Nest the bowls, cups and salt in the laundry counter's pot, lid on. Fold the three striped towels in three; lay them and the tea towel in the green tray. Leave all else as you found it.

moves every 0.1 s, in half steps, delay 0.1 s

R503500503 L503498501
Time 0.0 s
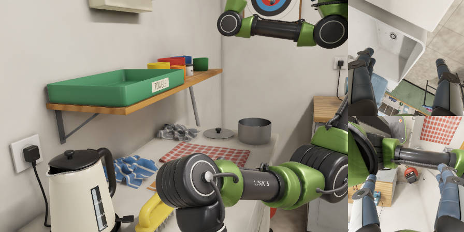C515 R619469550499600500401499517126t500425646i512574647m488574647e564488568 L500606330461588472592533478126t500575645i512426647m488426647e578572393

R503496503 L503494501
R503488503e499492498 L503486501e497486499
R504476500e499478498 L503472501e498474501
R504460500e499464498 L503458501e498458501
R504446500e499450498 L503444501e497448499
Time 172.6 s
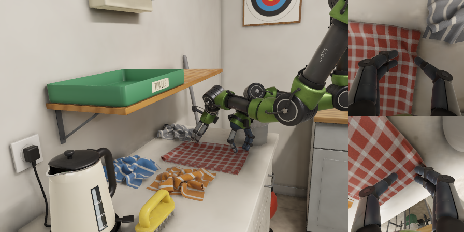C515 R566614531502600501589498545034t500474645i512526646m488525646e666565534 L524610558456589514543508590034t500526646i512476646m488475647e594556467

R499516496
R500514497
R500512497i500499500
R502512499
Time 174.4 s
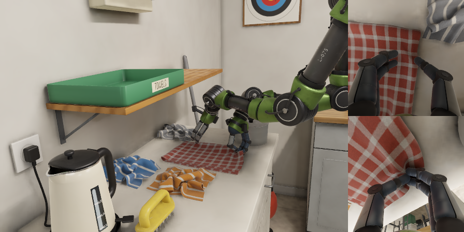C515 R564617530502600501589498546000t500500636i512507641m488506641e664565534 L524610558456589514543508590034t500526646i512476646m488475647e594556467

R493502495t500509497i500488496m500490497
R493502495t500510495i500488495m500489496
R493504495t500511495i500487495m500488496
R493504495t500512494m500488495
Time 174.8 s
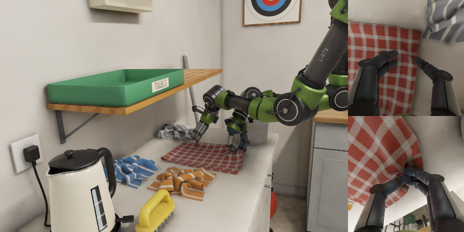C515 R562617530502600501589498546000t500500638i512505642m488505642e663565534 L524610558456589514543508590034t500526646i512476646m488475647e594556467

R495504494i500487494
R496504495t500512493i500486493m500488494
R496506495t500513493m500487494
hold
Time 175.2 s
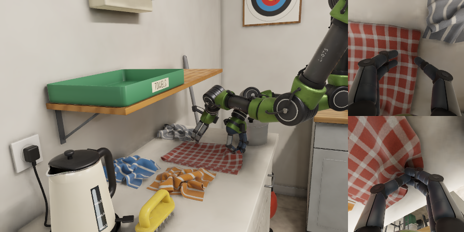C515 R561617529502600501589498546000t500501638i512505643m488504642e662565534 L524610558456589514543508590034t500526646i512476646m488475647e594556467

hold
Ri500485493
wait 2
Rt500513492m500486494
hold
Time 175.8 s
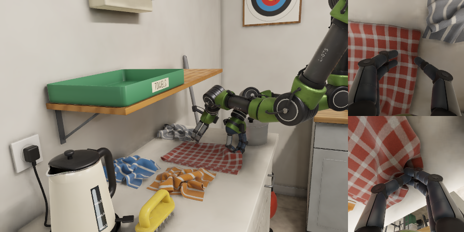C515 R561617529502600501589498546000t500502638i512504643m488504642e662565534 L524610558456589514543508590034t500526646i512476646m488475647e594556467

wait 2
R502500499i500486494
R502494499
R502486499
R502480499i500486493
R502474499t500513492m500486493
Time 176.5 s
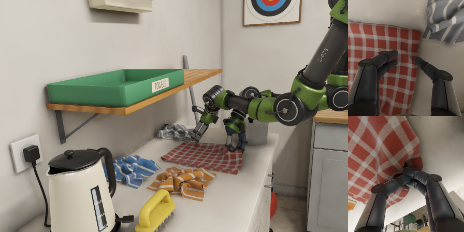C515 R561616529502600501589498546000t500502639i512503643m488503643e662565534 L524610558456589514543508590034t500526646i512476646m488475647e594556467

R503470498
R502468499i500486493
R502470499t500514492
R502476499t500491507i500503504m500504504
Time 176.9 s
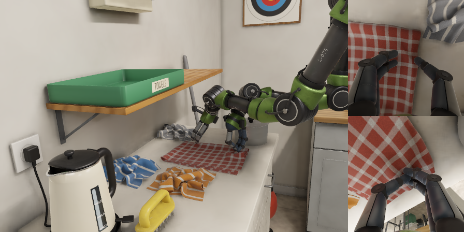C515 R561612529502600501589498546000t500502639i512503643m488503643e662565534 L524610558456589514543508590034t500526646i512476646m488475647e594556466

R502482499t500492506i500501503m500502503
Ri500502502m500502502
Rt500505498i500492496m500492497
R502496499t500510495i500489494m500489495
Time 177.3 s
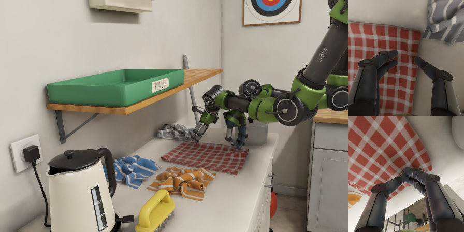C515 R561609529502600501589498546000t500498643i512505647m488505646e661565534 L524610558456589514543508590034t500526646i512476646m488475647e594556467

Rt500504498i500494497m500494497
Rt500497502i500499500m500500499
Rt500496502i500501500m500501500
Rt500490504i500507503m500507503
Rt500475508i500527507m500521506
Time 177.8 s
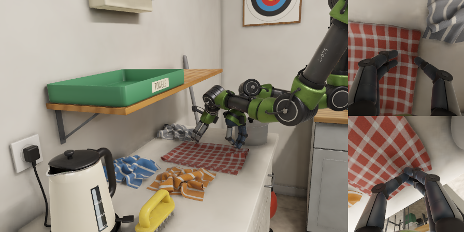C515 R561609529502600501589498546000t500498643i512504646m488505646e661565534 L524610558456589514543508590034t500526646i512476646m488475647e594556466

Rt500452509i500550506m500546507
Rt500443502i500560499m500553502
Rt500454497m500551495
Rt500471494i500527494
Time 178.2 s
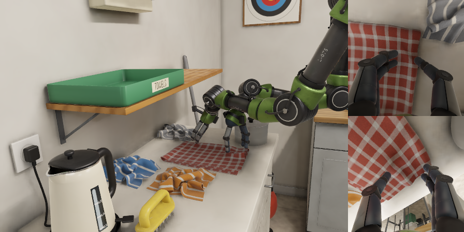C515 R561609529502600501589498546087t500448652i512555653m488550653e661565534 L524610558456589514543508590034t500526646i512476646m488475647e594556466

Rt500484495i500513496
hold
Rt500498498i500500498m500500499 Lt500503500i500497500m500498500
Rt500509499i500490499m500490499 L499498496502498499500t500511500i500489500m500489500
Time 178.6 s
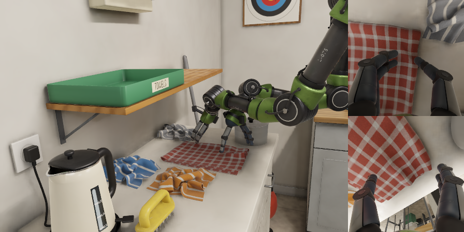C515 R561609529502600501589498546126t500426646i512573647m488573647e661565534 L524610558456589514543508590034t500526646i512475646m488475647e594556466

R502500499500498500500t500511499i500489499m500489499 L495498494504496499500t500519500i500480500m500481500
R504500499t500511499i500490499m500490499 L489498489506490498500t500519500i500480500m500480500
R504500499500496500500t500511500i500489500m500489500 L483498485510488497500
R504500499500496500500t500512500i500488500m500488500 L481498482512484496500
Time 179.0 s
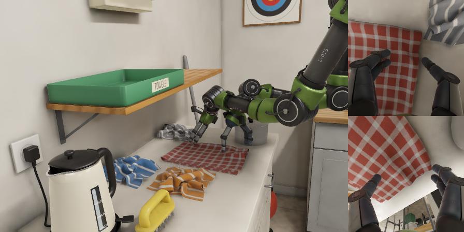C515 R561609529502600501588498547103t500439645i512560647m488560646e662565534 L522610557457589514540505592073t500546646i512455647m488455647e594556466

R504500499500494500500t500513500i500488500m500488500 L481498482512484496500
Rt500506500i500496500m500496500 L481498482512484496500
R504500499500494500500t500501500i500499500m500499500 L478498482512484496500
Rt500505500i500496500m500496500 L478498482512484496500
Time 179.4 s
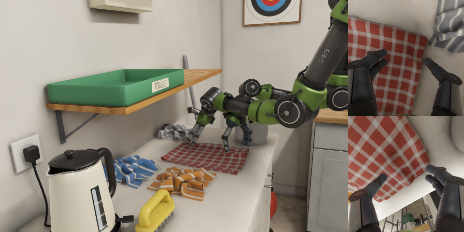C515 R562609529502600501587498549083t500450645i512550647m488550647e662565534 L519610555458589516533498594077t500548646i512453646m488453647e594557464

R506500501501494502500t500517499i500487500m500487500 L479498483511484494500
R503502500t500501500i500499500m500499500 L480500485509486493500
R503504500t500498500i500501500m500501500 L481502489505488491500
R499506498500498500500i500504500m500504500 L483508495500492487500
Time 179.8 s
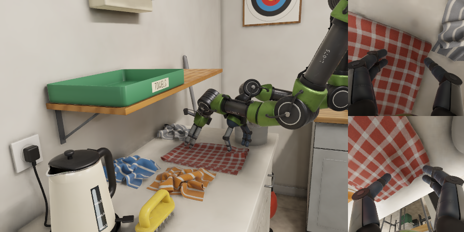C515 R562609529502600501586498551069t500458645i512544647m488544647e662565534 L516610553460590518525492597078t500548646i512453646m488453647e593557462

R496510498t500497500 L483512501496496482500
R495512497 L485516504491498479500
R495514497 L484516505490500477500
R498514497 L489514506489500476500
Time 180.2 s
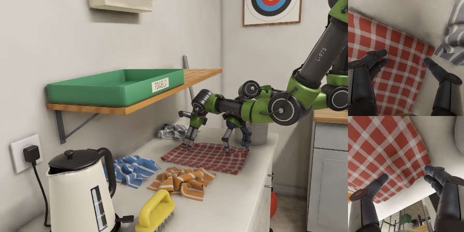C515 R561611529502600501585498552077t500452645i512547647m488547647e661565534 L513612553469594514521493597078t500548646i512453646m488453647e587554467

R500514497 L491512505489500476500
R502514499 L492512503487500474500
R502516499 L494512502486500473500
R502516499 L494510502487500474500
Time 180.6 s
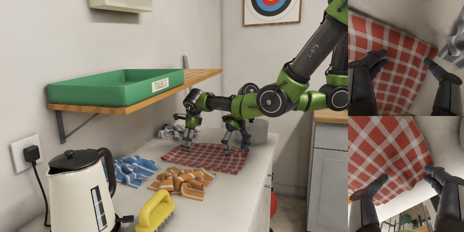C515 R561613529502600501585498552077t500452645i512547647m488547647e661565534 L512615554480598508521496598078t500548646i512453646m488453647e582550471

R502514499 L496508501489500476500
R502512499 L497508500490500477500
R502512499 L499508498492500481500
R502510499 L502506499493500485500
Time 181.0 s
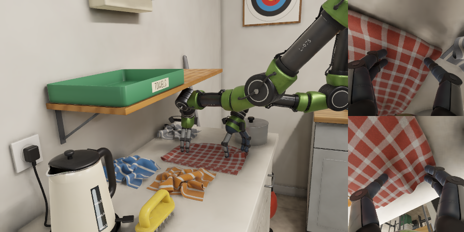C515 R561616529502600501585498552077t500452645i512547647m488547647e661565534 L511616554493600501521500598078t500548646i512453646m488453647e574542477

R502510499 L503506498496500488500
Rt500499500 L503504498497500492500
hold
hold
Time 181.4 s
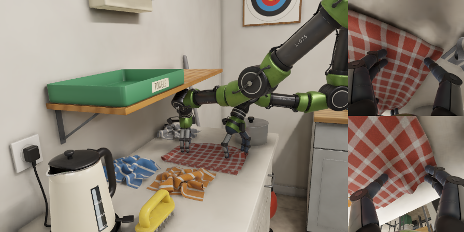C515 R561616529502600501585498552077t500453645i512547647m488547646e661565534 L511617554499600499521501598078t500548646i512453646m488453647e569536481

hold
Rt500498500
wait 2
R500508497t500505500i500495500m500495500 L501506494t500495500i500505500m500505500
R498508494 L501508492
R495508494t500505500m500495500 L500508487i500505500m500505500
R495508494t500506500i500495500m500494500 L500506487t500495500i500505500m500505500
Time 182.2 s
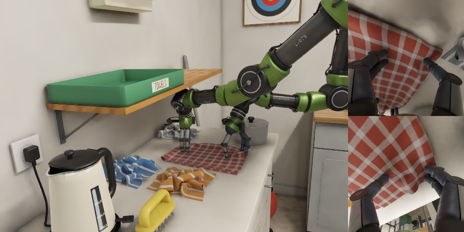C515 R560616528502600501585498552074t500455645i512546646m488546646e661565534 L511617554500600499521501598074t500546645i512456646m488455646e568536481

R495506494t500506500i500495500 L502506486t500495500i500505500m500505500
R495506494i500495500m500494500 L500506487t500495500i500505500m500505500
R495506494t500505500i500495500 L500506487t500495500i500505500m500505500
R495508494t500505500i500495500m500494500 L500506487t500495500i500505500m500505500
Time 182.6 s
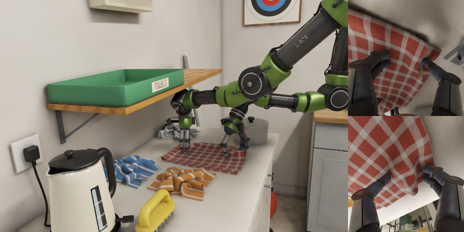C515 R559616528502600501585498552066t500460645i512543646m488542646e660565534 L511617552500600499521501598066t500543645i512460646m488460646e569537480

R495508494t500505501i500495501m500495501 L502506486497500500500t500495500i500505500m500505500
R495508494t500505501i500495501m500495501 L502506486t500495500i500505500m500505500
R495508494502500499500t500505501m500495501 L500506487t500495500i500505500m500505500
R495508494t500505500i500495500m500495500 L500506487t500495500i500504500m500505500
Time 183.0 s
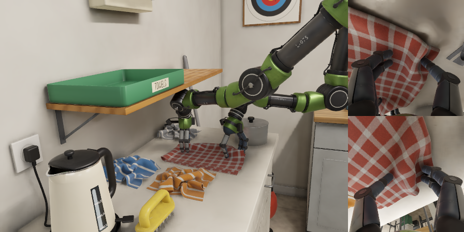C515 R558616527502600501585498552057t500465646i512540647m488539647e658564534 L510617551500600498520502598056t500540645i512466646m488466646e569538479

R495508494t500505500i500495500m500495500 L500506487i500504501m500504501
R495508494500500497500t500505500i500495500m500495500 L500506487t500495501i500504501m500504501
R495508494t500505500i500495500m500495500 L500508487496500501500i500504500m500504500
R495508494502500496500t500505500i500495500m500495500 L502508486t500495500i500505500m500505500
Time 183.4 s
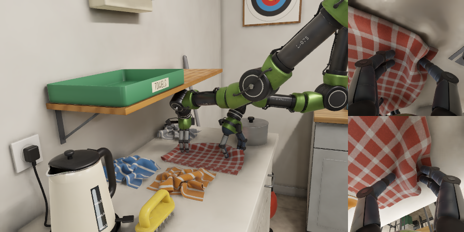C515 R556616526502600502585497552048t500470645i512536647m488535646e657564534 L510617550500600498520502598049t500537646i512471647m488470647e569538478

R495508494t500505500i500495500m500495500 L502508486494500502500t500495500i500505500m500505500
R495508494502500496500t500504500i500495499m500495500 L502508486i500505500m500505500
R495508494503500495500t500504500i500494499m500495500 L502508486493500501500t500495500i500505500m500505500
R495508494t500504500i500495500m500495500 L502510486493500501500t500495500i500505500m500505500
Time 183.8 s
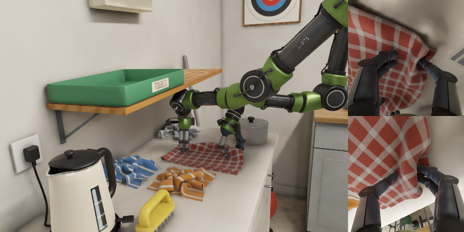C515 R555616525503600502585496552040t500475645i512533647m488531646e655564534 L510616548499600497521503598042t500535645i512475647m488475646e570539478

R495508494505500493500i500495500m500495500 L500510484490500500500t500499500i500505500m500505500
R495508494504500492500t500503501i500496500m500495500 L500510484490500500500i500505500m500505500
R495508494504500492500t500503501i500495500m500495500 L500510484490500500500t500501500i500505500m500505500
R496510495t500503501i500495500m500495500 L502512486491500502500i500505500m500505500
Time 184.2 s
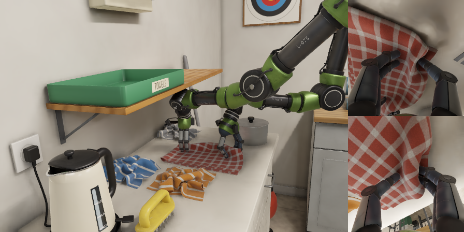C515 R554616525506600504585492552029t500481645i512527646m488526646e652564534 L509616547499600494521507598037t500536645i512481647m488481646e569538478

R496510495503500495500t500503501i500495500m500495500 L500512484t500500501i500505500m500505500
R498510497t500503501i500495500m500495500 L503512485t500500501i500505500m500505500
Rt500503501i500495500m500495500 Li500505500m500505500
R502510499t500503501i500495500m500495500 L503514488t500499500i500505500m500505500
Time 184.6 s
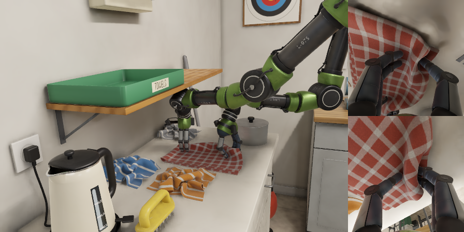C515 R553616524508600505585491552020t500485645i512523647m488521647e650563533 L509616546498600493521507598035t500538646i512486647m488486647e570539478

Rt500503501i500495500m500495500 Lt500499500i500505500m500505500
Rt500503501i500495500m500495500 Lt500499500i500505500m500505500
Rt500498501i500494500m500495500 Lt500499500i500505500m500505500
Ri500494500m500494500 Lt500499500i500505500m500505500
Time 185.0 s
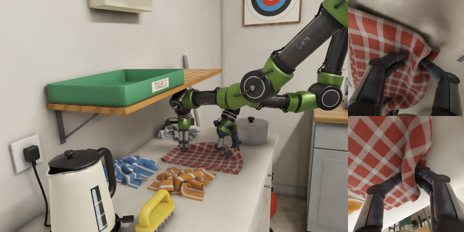C515 R553616524508600505585491552013t500488645i512520647m488518647e649563533 L509616546498600493521507598031t500540645i512492647m488491647e570539477

Ri500493499m500494499 Lt500500501i500505500m500505500
Ri500493499m500494499 Li500505500m500505500
Ri500493499m500494499 Lt500500501i500505500m500505500
Ri500493499 Lt500488499i500508496m500507496
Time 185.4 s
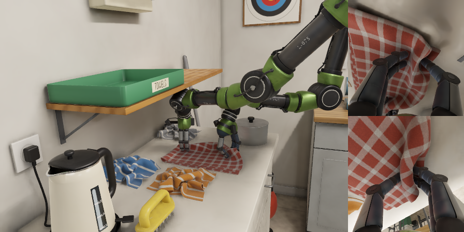C515 R553616524508600505585490551011t500486645i512516647m488513647e649563533 L509616546498600493520507598026t500541645i512497647m488497647e570539477

Ri500498499m500495500 Lt500476495i500515491m500515491
Rm500494500 Lt500466490i500520487m500520487
Lt500472491i500517490m500517490
Rt500501500i500497499m500497499 Lt500478493i500514493m500514493
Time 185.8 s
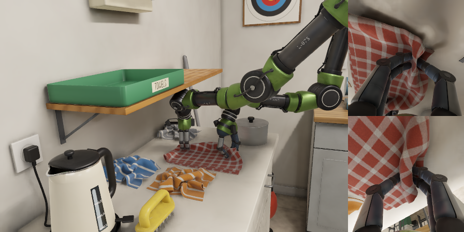C515 R553616524508600505585490551010t500486645i512516647m488511648e649563533 L509617545498600492521508598001t500526642i512507641m488507641e570539477

Rt500512495i500488496m500489495
Rt500522489i500480492m500481490
Rt500527485i500476489m500477488 Lt500477492
hold
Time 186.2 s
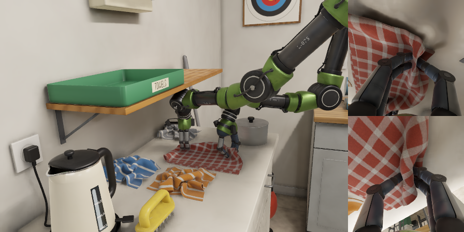C515 R553616524509599506585490551004t500490644i512513646m488509646e649563533 L509617545498600491521509597001t500526643i512508642m488508642e570539478

Rt500524486
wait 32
R502508499 L502506496
R502506499
L502504496
R502504499 L502502496
hold
R502502499 L502500496
hold
